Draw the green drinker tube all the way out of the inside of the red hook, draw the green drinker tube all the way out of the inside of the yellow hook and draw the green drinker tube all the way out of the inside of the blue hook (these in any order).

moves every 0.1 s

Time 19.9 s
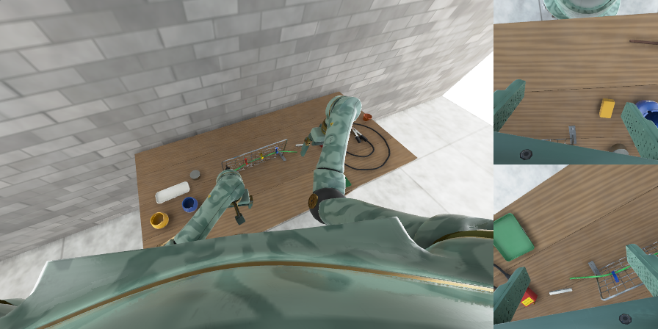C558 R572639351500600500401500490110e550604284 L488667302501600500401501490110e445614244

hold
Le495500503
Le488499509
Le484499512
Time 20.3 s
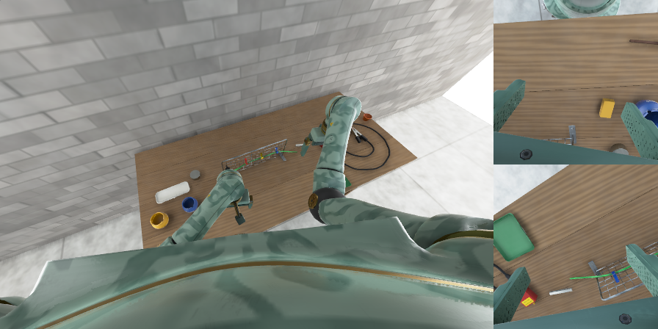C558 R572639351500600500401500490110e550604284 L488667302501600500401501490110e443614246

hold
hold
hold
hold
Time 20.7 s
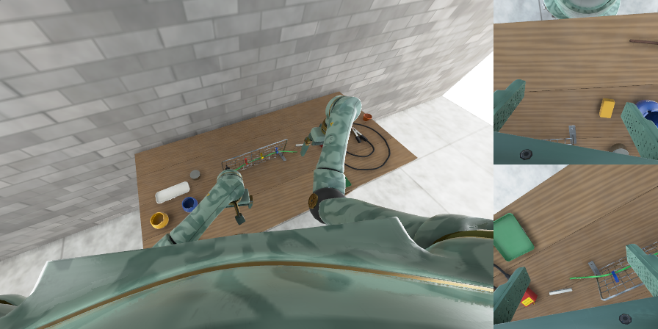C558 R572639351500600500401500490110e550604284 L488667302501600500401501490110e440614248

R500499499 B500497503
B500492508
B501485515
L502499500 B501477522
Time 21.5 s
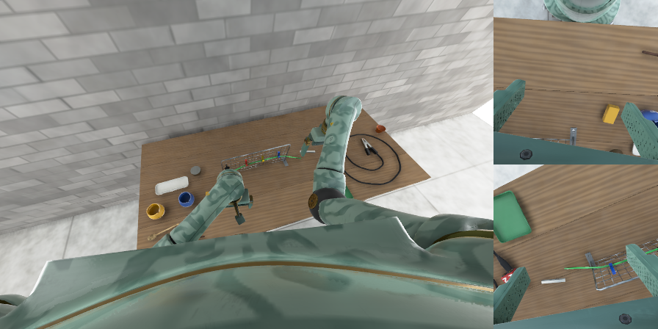C558 R572639351500600501401500490110e551604284 L488666302501600500401501490110e441614248

B503453547
B503451549
B503450550
B503450549
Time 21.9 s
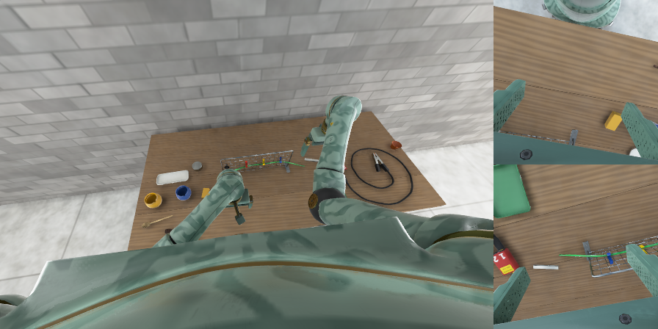C558 R572639351500600500401500490110e549604283 L488666302501600500401501490110e438614248

B503451548
B503453546
B503456543
B502461538
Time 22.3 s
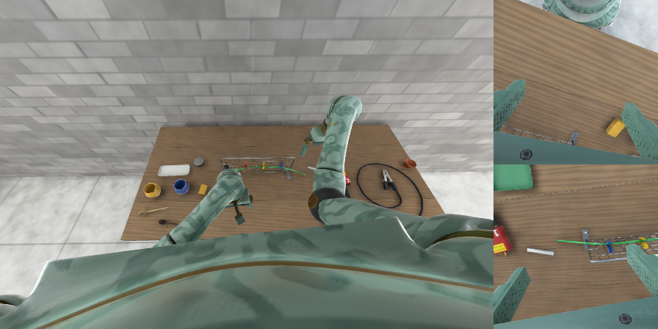C558 R571639351500600500401500490110e550604284 L488667302501600500401501490110e440614248

B502466533
B501472527
B501479521
B500486514
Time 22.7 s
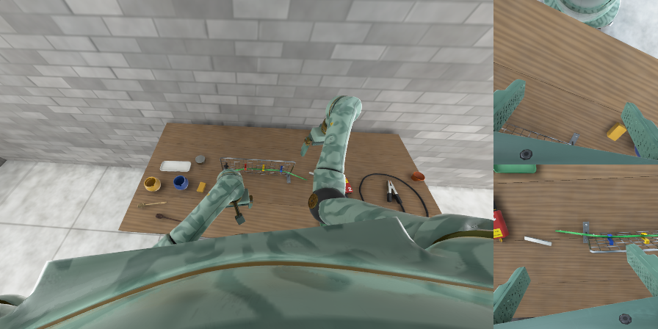C558 R571639351500600500401500490110e549604284 L488667302501600500401501490110e439614248

hold
hold
hold
hold
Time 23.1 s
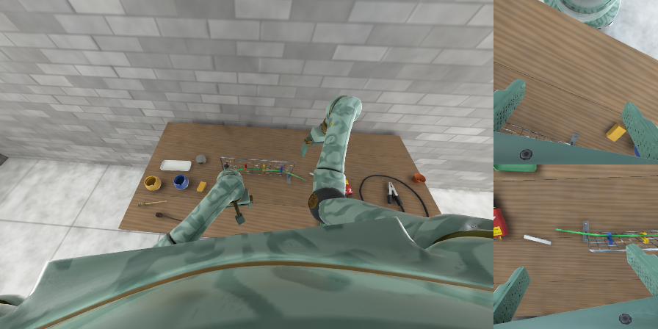C558 R572639351500600501401500490110e551604284 L488667302501600500401501490110e441614248

hold
hold
hold
hold
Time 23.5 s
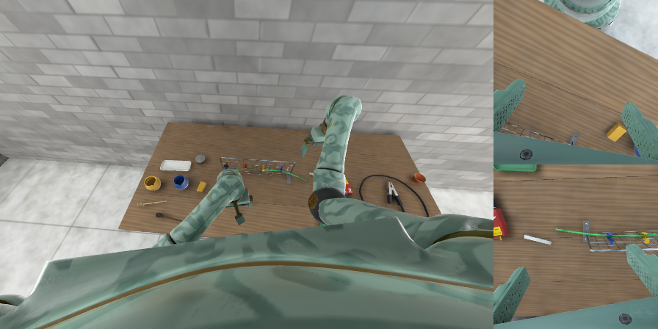C558 R572639351500600500401500490110e550604284 L488667302501600500401501490110e440614247

hold
R500502500 L500502500
R500507500e500507500 L500507500e500507500
R500513500e500514500 L500513500e500514500
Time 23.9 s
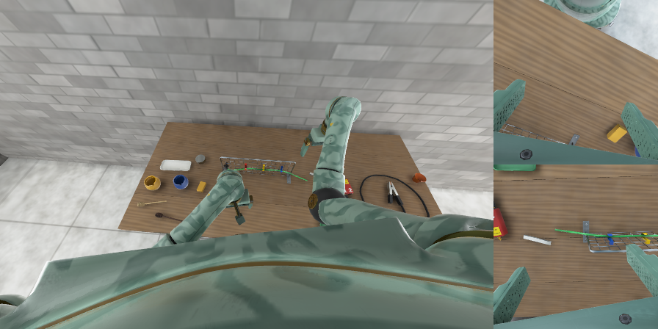C558 R571640351500600500401500490110e550603284 L488667302501600500401501490110e440613248

R500518499e500520500 L500518499e500520500
R500522500e499521500 L500522500e500521500
R500526500e499522499 L500526500e499522501
R500526500e499522499 L500525500e499522501
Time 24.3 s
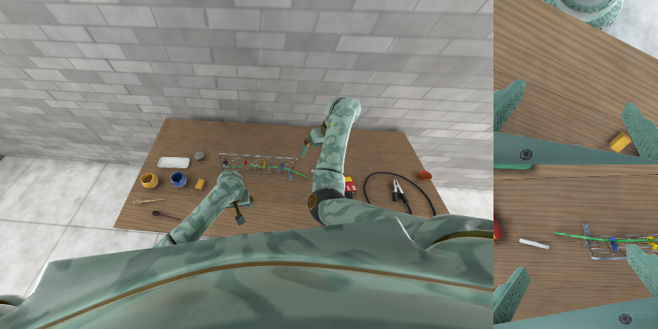C558 R572641351500600500401500490110e550603284 L488668302501600500401501490110e440613248

R500523499e499522500 L500523499e499522500
R500521499e500522500 L500521499e500522500
R500521500e500522500 L500521499e500522500
R500522500e500522500 L500522500e500522500
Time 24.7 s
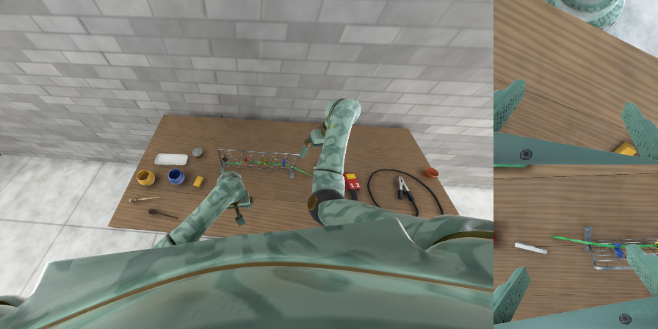C558 R572641351500600500401500490110e550605283 L488668302501600500401501490110e440614247

R500520500e500522500 L500521500e500522500
R500520500e500522500 L500520500e500522500
R500520500e500522500 L500520500e500522500
R500521499e500522500 L500521500e500522500
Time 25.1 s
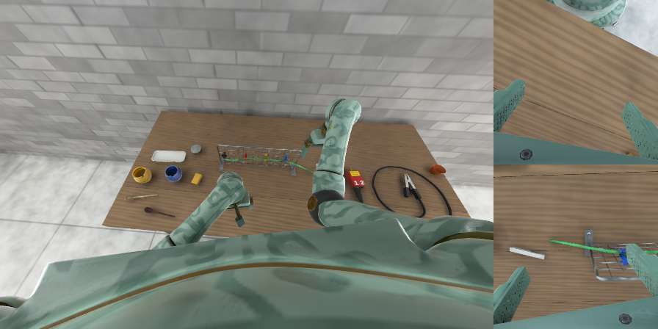C558 R572641350500600501401500490110e550604283 L488668301501600500401501490110e440613247

R500522499e500522500 L500522500e500522500
R500521500e500522500 L500520499e500522500
R500521500e500522501 L500521499e500522500
R500520500e501522501 L500521500e500522500
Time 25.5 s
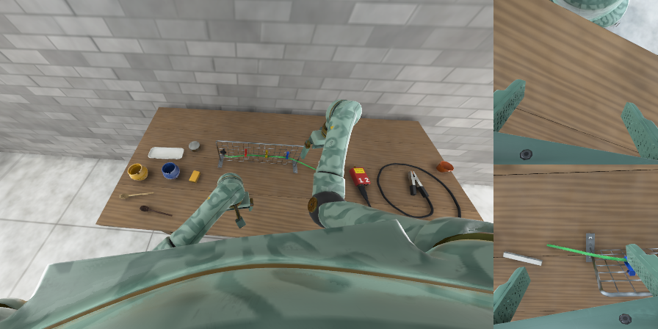C558 R572641349500600500401500490110e550604282 L488668300501600500401501490110e440613246

R500520499e501523500 L500520500e500522500
R500517500e502523501 L500517500e500522500
R500512500e502520502 L500513500e501520499
R500506500e502511501 Le501512499
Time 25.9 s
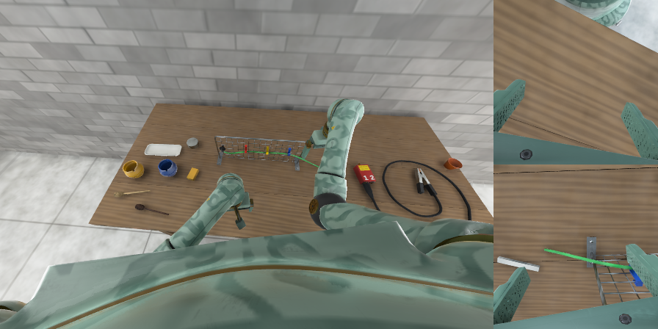C558 R572639348500600501400500490110e551605281 L488666299501600500401501490110e441614244

L500501500
hold
hold
hold
R500500500500499500496
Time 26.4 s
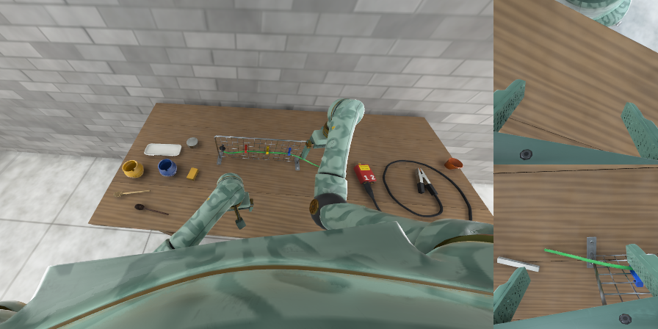C558 R572639348500600501401500490110e551606281 L488666299501600500401501490110e441614244

R503502501502494501500
R506505503504489501489
R510508504506484502500
R512509505507480502491
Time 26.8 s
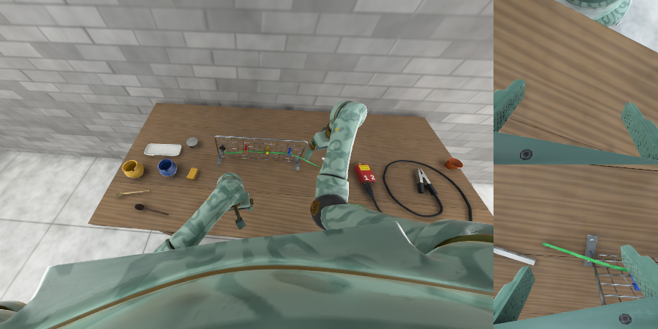C558 R574640349499600504402499479099e552606280 L488666299501600500401501490110e441614244

R513511506508476502500
R513513506509474503492
R512514507510473503500e513504494
R511515507510473503491
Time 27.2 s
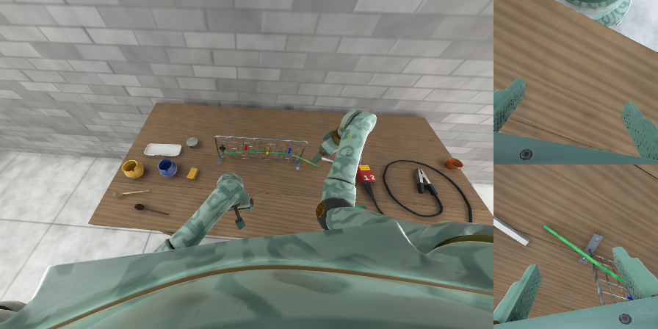C558 R580646352490598515419501442082e556607278 L488666299501600500401501490110e441614244

R509516506510473503500
R508516507510473503492e508499501
R505517507510473503500e500496507
R503518506510474503494e494494512
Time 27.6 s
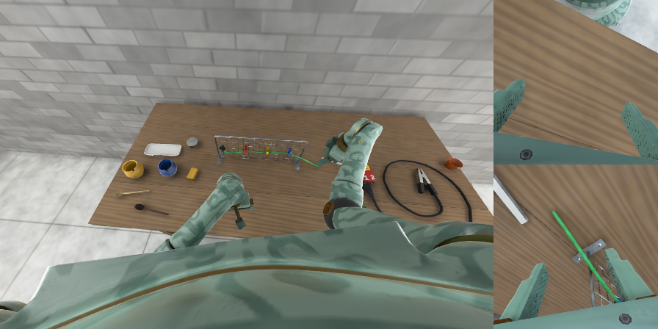C558 R583653355478595523447508415065e560607279 L488666299501600500401501490110e441614244

R499517505509476502500e493494513
R497515504507479502496e495493512
R496512503506483502500e497493511
R496509502505487501500e498495508
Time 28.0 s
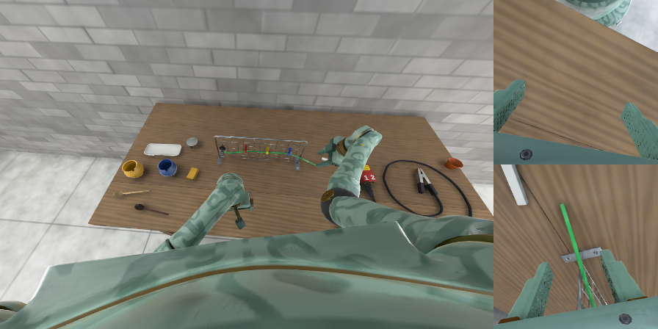C558 R582660357467591525476517405055e558604284 L488666299501600500401501490110e441614244

R497504501503493500500e498497504
hold
hold
hold
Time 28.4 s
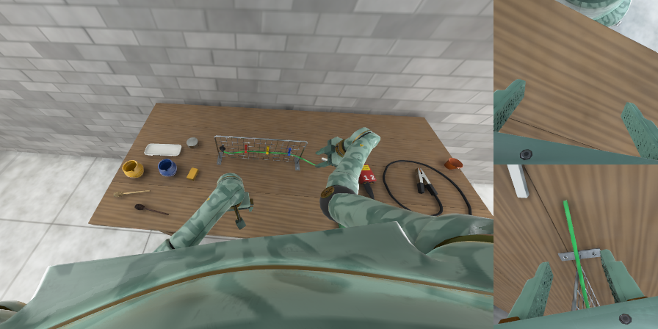C558 R582661357466591525482520404055e558604285 L488667299501600500401501490110e441614244

R496509502500500500491e496497506
R492519504500500500481e492493511
R489525506
R489525507500500499495
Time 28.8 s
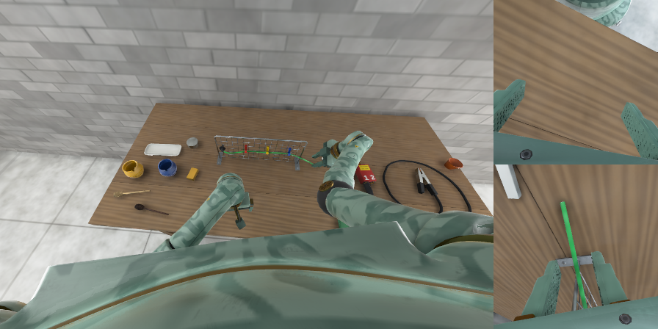C558 R579668359465590525482519404036e556601288 L488666299501600500401501490110e441614244

R492521506
R494515503500500500469
R497508502
R498504501
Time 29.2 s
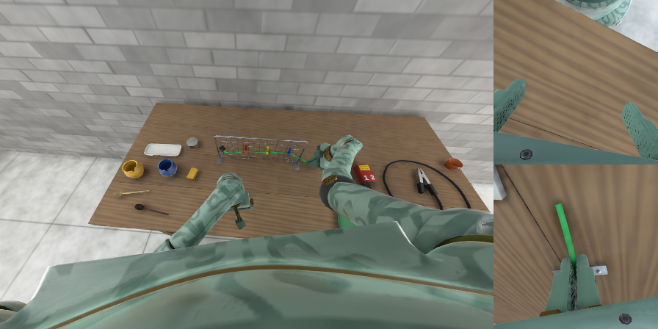C558 R576675361465591524482519404005e557600291 L488666299501600500401501490110e441614244

hold
hold
hold
R501489498
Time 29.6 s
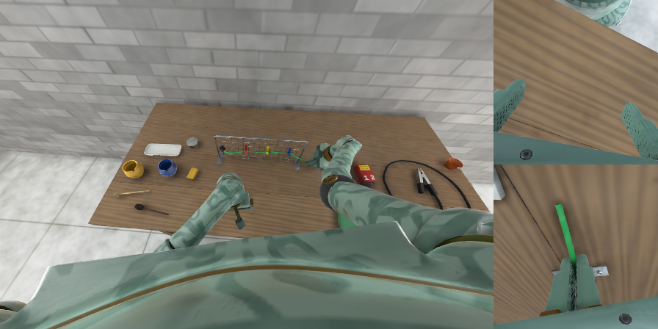C558 R576675361465591525482519404005e557600291 L488667299501600500401501490110e441614244

R501476497
R500463496
R499453496
R498447497
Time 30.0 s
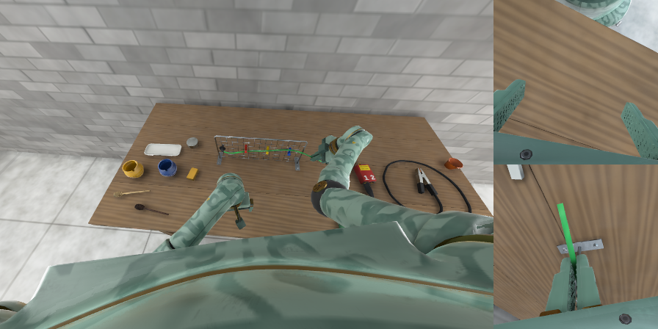C558 R576658359466591525482520404005e552601288 L488667299501600500401501490110e441614244

R495445498
R492445499
R489446499
R485446498
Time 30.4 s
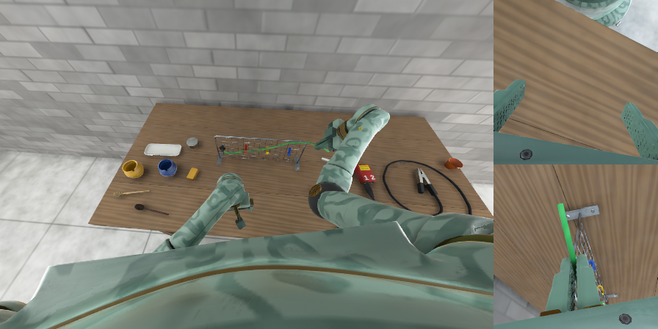C558 R573636359466591525482520404005e550602287 L488667299501600500401501490110e441614244

R482447496
R480450494
R479453493e539506493
R482462493e551505492
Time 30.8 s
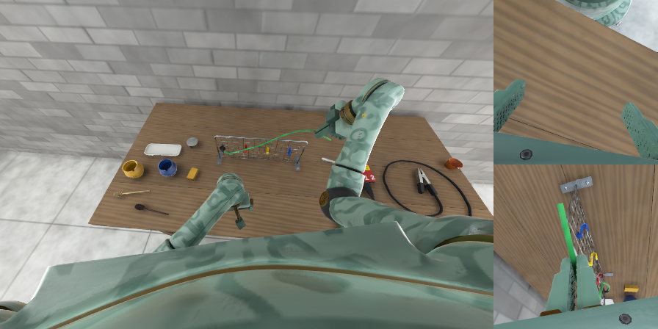C558 R564616356467591525482520404005e558604285 L489667299501600500401501490110e441614244

R486473493e545501495
R491486495e525499498
hold
R499499499
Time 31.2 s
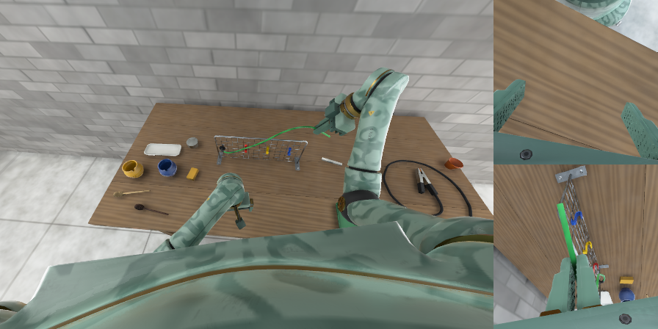C558 R561610355466591525482519404005e570604283 L488666299501600500401501490110e441614244

hold
hold
hold
hold
R500499500e510499498
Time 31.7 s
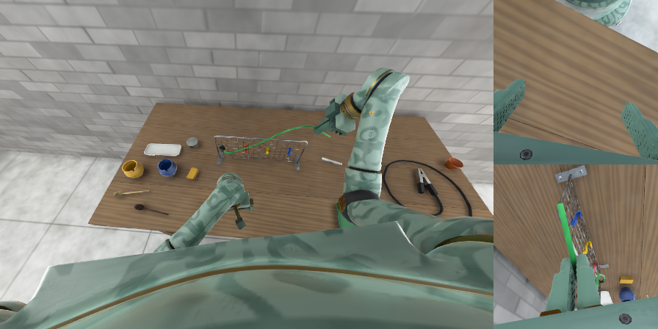C558 R561610354465591525482519404005e570604283 L488666299501600500401501490110e441614244

Re517498497
Re519497497
R500500499e518498496
R499501490e514502490
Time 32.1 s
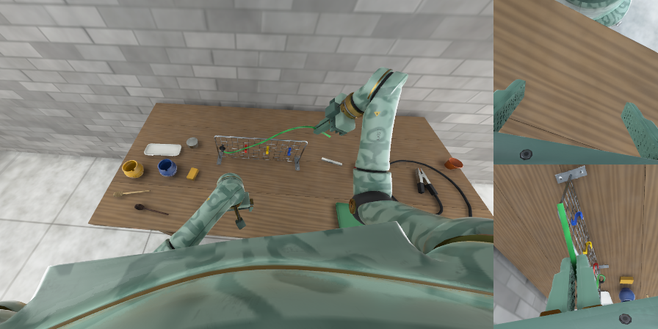C558 R561611355466591524482519404005e577603282 L488666299501600500401501490110e441615244

R498504478e508508481
R498508467
R498513460499500500500
R500522457497502499500
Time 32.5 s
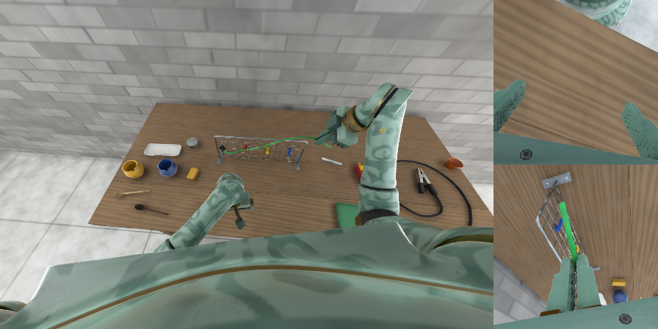C558 R560614342466591525482519404005e579608270 L488666299501600500401501490110e441614244

R502530457496504498500
R503538460495505497500
R504543465494506496500e480511456
R505548472494507496500e474509461
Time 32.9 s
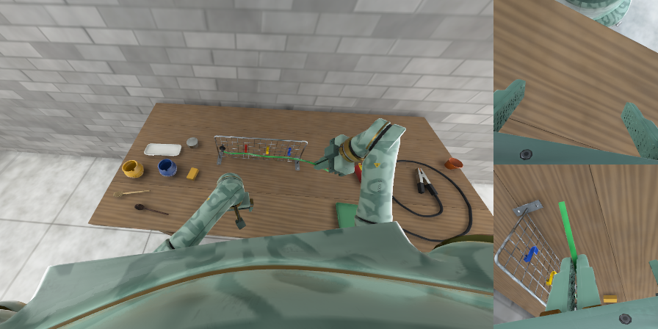C558 R561629326470593521475514404005e573614251 L488666299501600500401501490110e441614245

R505551477494509496500e466506468
R504552482494510496500e461504476
R502553487494510496500e462501484
R500554491494511496500e473500490
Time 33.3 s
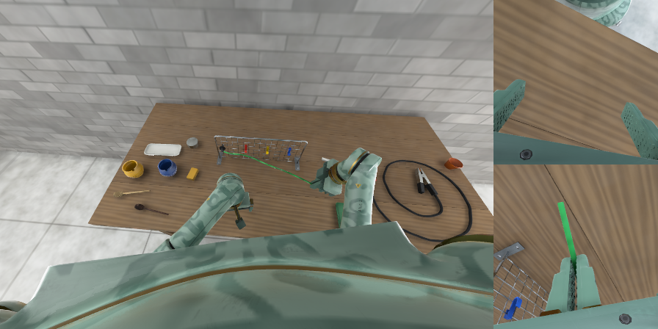C558 R563651318477596516463507407005e558616241 L488666299501600500401501490110e441614244

R499554494494511496500e488500494
R498547497494510497500e499500498
R498539499495509497500e500500502
R498528501497506498500e500500503
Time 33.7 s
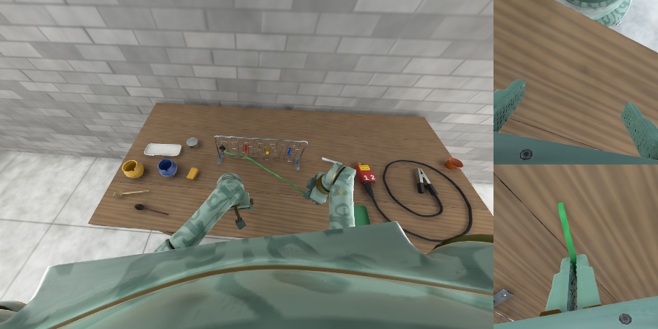C558 R562671317483598510450501413005e555616240 L488666299501600500401501490110e441614244

R498519501498504498500e499500503
R500510500
R500503500500501500500
R500500500
